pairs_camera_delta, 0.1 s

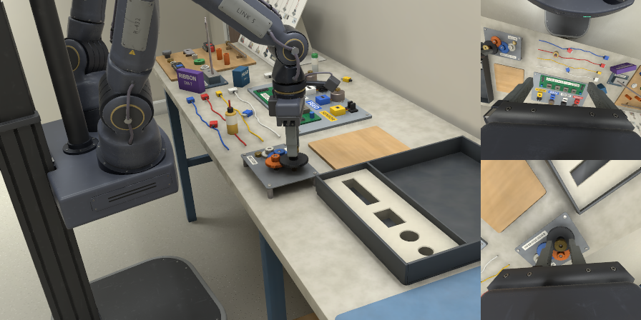R 114 -30 1148, 10 88 47, -19 48 -86, 31. L -52 -393 1312, 10 88 47, -46 -38 80, 110. Camera 616, -10 -88 -47

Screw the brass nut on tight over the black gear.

R: position x=+0 y=+0 z=+0 rotation rx=+0.0 ry=+0.1 rz=+0.1 grip=-31 | L: rotation rx=+0.0 ry=+0.0 rz=-0.1
